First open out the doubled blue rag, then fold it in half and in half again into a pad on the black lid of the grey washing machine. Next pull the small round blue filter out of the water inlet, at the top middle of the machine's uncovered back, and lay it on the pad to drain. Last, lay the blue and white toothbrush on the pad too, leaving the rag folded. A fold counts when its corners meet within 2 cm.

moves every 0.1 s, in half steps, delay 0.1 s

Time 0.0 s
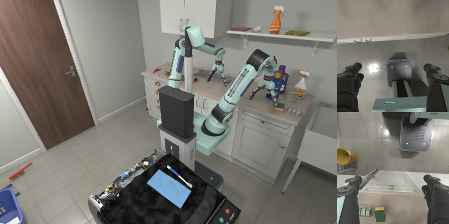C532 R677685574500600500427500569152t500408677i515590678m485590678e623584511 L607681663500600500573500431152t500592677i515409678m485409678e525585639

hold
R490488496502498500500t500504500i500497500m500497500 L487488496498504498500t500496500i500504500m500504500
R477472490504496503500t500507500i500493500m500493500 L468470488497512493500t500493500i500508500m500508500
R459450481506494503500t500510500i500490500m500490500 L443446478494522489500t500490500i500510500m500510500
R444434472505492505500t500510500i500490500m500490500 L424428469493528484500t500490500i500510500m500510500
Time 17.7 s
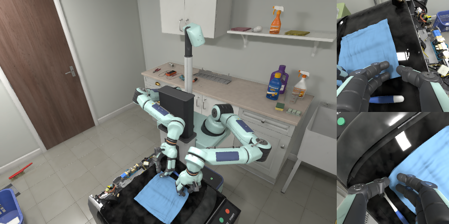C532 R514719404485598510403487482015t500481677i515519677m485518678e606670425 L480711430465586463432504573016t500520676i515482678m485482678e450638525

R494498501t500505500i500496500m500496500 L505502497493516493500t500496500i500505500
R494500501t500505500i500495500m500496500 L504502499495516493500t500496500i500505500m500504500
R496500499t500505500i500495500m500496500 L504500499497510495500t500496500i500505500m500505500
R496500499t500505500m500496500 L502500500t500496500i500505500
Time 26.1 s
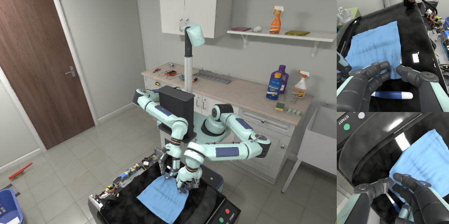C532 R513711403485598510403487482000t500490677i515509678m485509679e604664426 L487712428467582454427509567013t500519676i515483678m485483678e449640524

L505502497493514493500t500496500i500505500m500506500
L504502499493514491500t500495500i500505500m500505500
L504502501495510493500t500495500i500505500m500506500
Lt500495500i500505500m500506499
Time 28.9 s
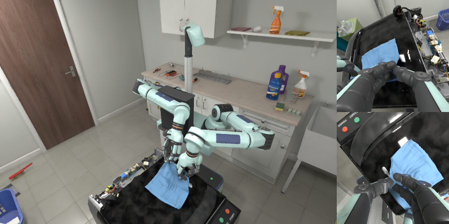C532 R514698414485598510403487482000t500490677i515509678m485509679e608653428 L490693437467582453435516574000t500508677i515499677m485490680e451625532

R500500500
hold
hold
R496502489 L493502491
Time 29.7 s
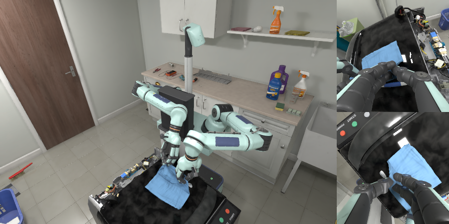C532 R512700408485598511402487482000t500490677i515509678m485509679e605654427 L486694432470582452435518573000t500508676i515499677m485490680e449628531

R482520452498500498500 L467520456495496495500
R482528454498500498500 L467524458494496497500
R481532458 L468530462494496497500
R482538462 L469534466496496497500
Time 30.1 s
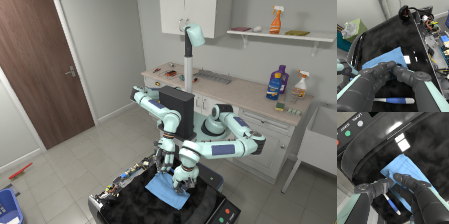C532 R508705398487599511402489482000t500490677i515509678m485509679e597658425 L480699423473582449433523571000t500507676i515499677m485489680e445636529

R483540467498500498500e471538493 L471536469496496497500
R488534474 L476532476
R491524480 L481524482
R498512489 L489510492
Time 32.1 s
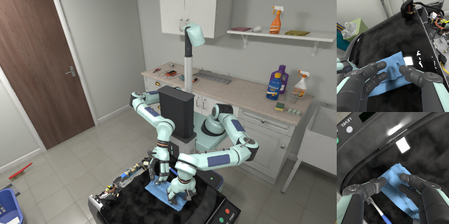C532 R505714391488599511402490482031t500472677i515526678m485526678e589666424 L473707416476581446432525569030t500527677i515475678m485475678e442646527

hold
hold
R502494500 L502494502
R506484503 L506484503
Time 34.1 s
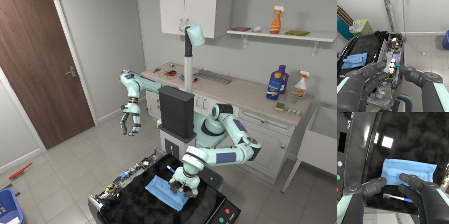C532 R506701392479596516417474549030t500473677i515525678m485526678e592666424 L430670477483579441413516547030t500527677i515475678m485475678e414631598

L462478546502494502500
L482488519
R502500498
hold
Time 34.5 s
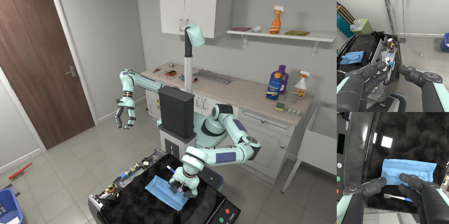C532 R506701392480597516417474550030t500473677i515525678m485526678e591665424 L423666485484579440411515544030t500527677i515475678m485475678e413634610

hold
hold
R497504508502508498500
R491508515505516497500
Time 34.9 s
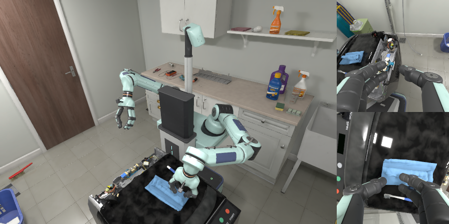C532 R506701392480597516418474550030t500473677i515525678m485526678e592665424 L423666485484579441411515544030t500527677i515475678m485475678e413633610

R486514524507524493500
R484520532508532489500e459478501
R482520535510536488500e451476504
R482518535510534488500e448476505
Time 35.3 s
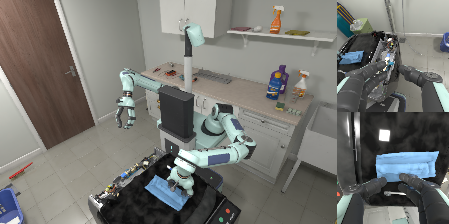C532 R504704398490596525428476564030t500473677i515525678m485526678e585663424 L423666485484579441411515544030t500527677i515475678m485475678e413633610

R482522535510534490500e448478505
R484520534510534490500e448480507
R485520526510526492500e458486509
R487522514505516495500e467494504
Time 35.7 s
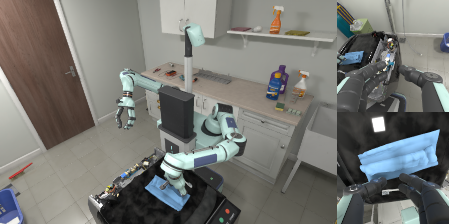C532 R500709405504594533443475579030t500473677i515525678m485526678e575659425 L423666485484579441411515544030t500527677i515474678m485475678e413633610

R489522504503508496500e477500504
R488518498e481504503
R485510491e481498505
R484504487e477496506
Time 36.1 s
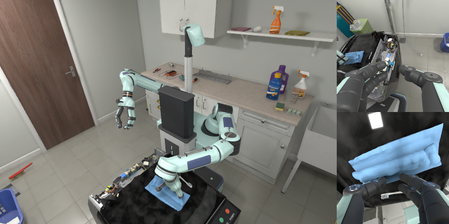C532 R498713406508593535447475581030t500473677i515525678m485526678e569658426 L423666485484579441411515544030t500527677i515475678m485475678e413633610

R482500485e474498508
R482500487
R482500487
R482500487e470496509
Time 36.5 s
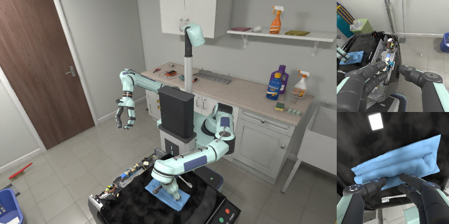C532 R494713403508593535447475581030t500473677i515525678m485526678e563658427 L423666485484579441411515544030t500527677i515475678m485475678e413633610

R482498485e464494510
R481496482e461494514
R478496484e455500514
R481492482e456498519
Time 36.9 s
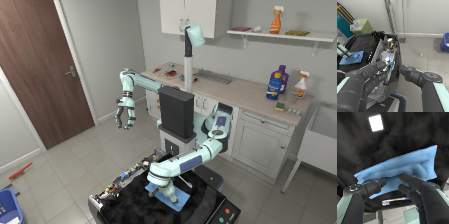C532 R490713399508593535447474581030t500473677i515525678m485526678e555657430 L423666485484579441411515544030t500527677i515475678m485475678e413633610

R487482483
R495468485
R502456486
R507450485
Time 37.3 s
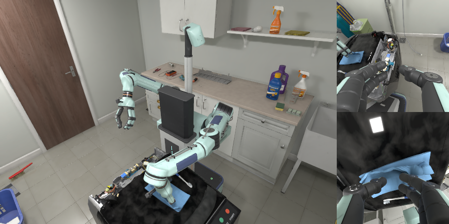C532 R488708396508593535447474581030t500473677i515525678m485526678e545656434 L423666485484579441411515544030t500527677i515475678m485475678e413633610

R508456487
R506468491
R505484495
hold
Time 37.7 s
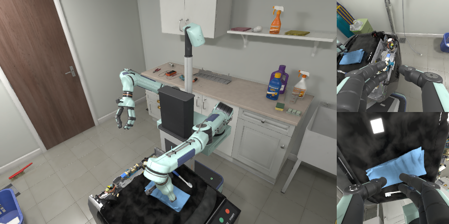C532 R489700393508594534447475581030t500473677i515525678m485526678e537653439 L423666485484579441411515544030t500527677i515475678m485475678e413633610

R502500500500500500500
hold
R500500500
hold
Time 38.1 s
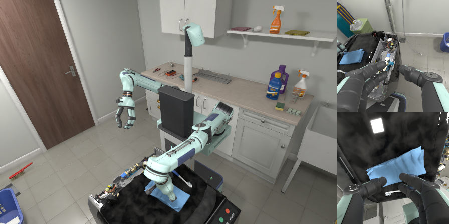C532 R489699393508594534447474581030t500473677i515525678m485526678e536653439 L423666485484579441411515544030t500527677i515474678m485475678e413633610

hold
R506504501498500502500 L506504491
R510508500495500505500 L509506481500500502500
R515510496493502507500e583484466 L514508476
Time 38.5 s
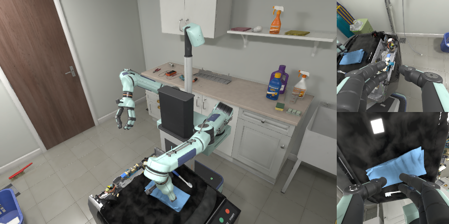C532 R490700394507594533447475581030t500473677i515525678m485526678e539652437 L423666484484579441411515544030t500527677i515475678m485475678e413633609

R513512498495502507500 L514508476
R514514498492500511500 L513512470502502502500
R521518498487500514500 L519516459e501498449
R527522495487500514500 L529518450
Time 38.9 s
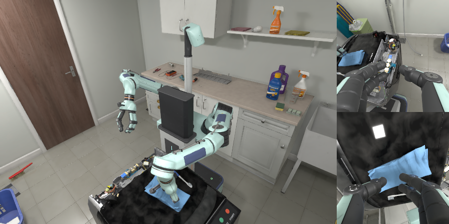C532 R492703393502596527450477583030t500473677i515525678m485526678e556650431 L426669478482579441412513545030t500527677i515475678m485475678e413632603

R525524496487500514500 L529520448500502502500
R525530498485500516500 L532524434499502504500
R529536497485502518500 L543532416501502506500
R521536496489502514500e566514491 L551536403501502506500
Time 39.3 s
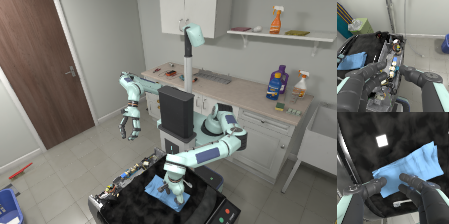C532 R498709392492598517452481586030t500473677i515525678m485526678e576652426 L433674465480579442412511546030t500527677i515475678m485475678e414632589

R507530497e531508497 L549536403499502506500
R499520496 L547538405499502504500
R498512489 L549538405499502504500
R501508484 L552536401501502506500
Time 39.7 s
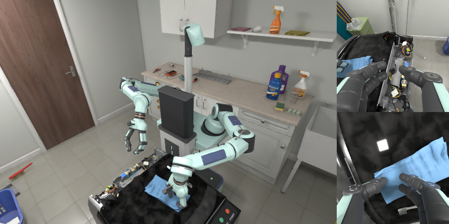C532 R499715391487598514454482587030t500473677i515525678m485526678e585655425 L443682444476579443412508547030t500527677i515475678m485475678e419633566

R501506482 L549536403501502506500
R500504486 L549536405499502506500
R500506486 L549536405499502506500
R502508488 L551536403499502504500
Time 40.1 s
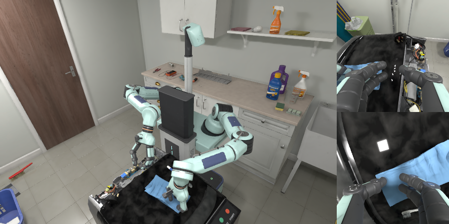C532 R499716387487598514454482587030t500473677i515525678m485526678e583656425 L454689424472579445413504549030t500527677i515474678m485475678e430638543

R502510488 L549536405499502504500
R499510492 L540532422499502504500
R499508494 L528522442499502504500
L516512468
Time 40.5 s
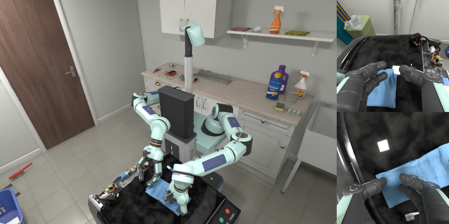C532 R500718385487598514454482587029t500474676i515525678m485526678e582658425 L463696406469578446414500551030t500527677i515474678m485475678e445646525

hold
Rt500498500
hold
Ri500500499
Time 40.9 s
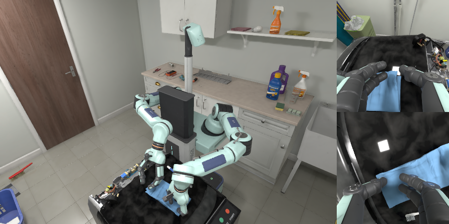C532 R500718385487598514454482587029t500474676i515525678m485526678e582658425 L464697403468578446414500551030t500527677i515474678m485475678e449648521

Rt500498501 L498512500
Ri500501500 L498534500
Rt500498501 L498550500
Rt500498501 L498550500
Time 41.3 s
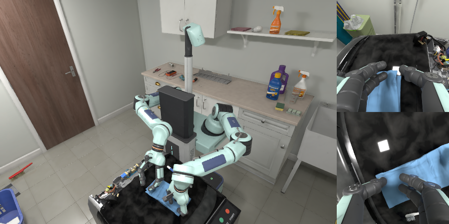C532 R499718385487598514454482587029t500473676i515525678m485526678e582658425 L464702403468578446414500551030t500527677i515474678m485475678e448649521

L496542501e494512501
L496534501e495502505
L498522502e497498504
Rt500497501 L500510502e500498500
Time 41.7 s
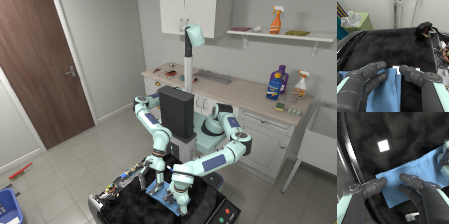C532 R499718385487598514454482587030t500473676i515526678m485526678e582658425 L463710403468578446414500551030t500527677i515474678m485475678e447652521

hold
Lm500499500
hold
Lt500499500i500501500m500501500
